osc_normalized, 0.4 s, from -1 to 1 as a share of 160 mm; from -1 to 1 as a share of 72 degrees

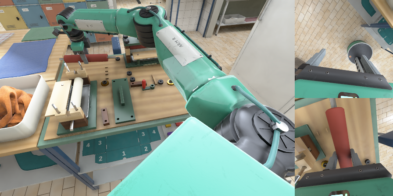R 823 -286 113, 15 -12 -98, 76 -62 19, 39. L 442 455 300, 0 0 -100, 0 -100 0, 110. Base. Head -44 47. Camera 114 -54 533, 49 -47 -74, -69 -72 0

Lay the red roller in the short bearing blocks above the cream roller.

[-0.297, 0.258, 0.499, 0.028, 0.020, -0.305, 0.46, 0.001, 0.002, -0.001, 0.000, 0.000, 0.000, -1.00, 0.000, 0.000, 0.000, 0.000, 0.000]
